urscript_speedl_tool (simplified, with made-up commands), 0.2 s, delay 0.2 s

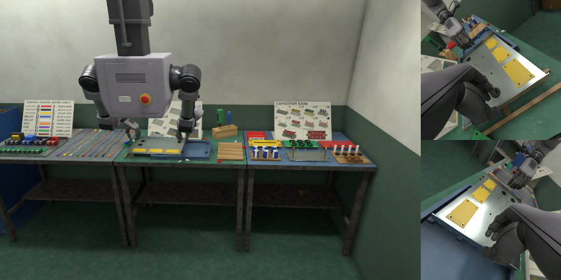R -197 741 1695, 1 100 0, -100 1 6, 20, tips 15 29 124, 22 64 125, 5 64 125, -12 65 122, -32 66 110. L -551 733 1719, -6 100 1, -100 -6 7, 20, tips 15 -29 124, 22 -64 125, 5 -64 125, -12 -64 121, -32 -66 110. Base. Camera 1599, 0 40 92, 100 1 0

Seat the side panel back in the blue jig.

right: speedl(in_tool([0.001, 0.000, 0.060, 0.04, 0.00, 0.00]), a=5)
right: rq_move(202)
right: set_thumb([0.000, 0.000, 0.000])
right: set_index([0.000, 0.000, 0.000])
right: set_middle([0.000, 0.000, 0.000])
right: set_ring([0.000, 0.000, 0.000])
right: set_little([0.000, 0.000, 0.000])
left: speedl(in_tool([0.003, -0.005, 0.066, 0.00, 0.00, 0.00]), a=5)
left: rq_move(202)
left: set_thumb([0.000, 0.000, 0.000])
left: set_index([0.000, 0.000, 0.000])
left: set_middle([0.000, 0.000, 0.000])
left: set_ring([0.000, 0.000, 0.000])
left: set_little([0.000, 0.000, 0.000])
set_base([0.000, 0.000, 0.00])
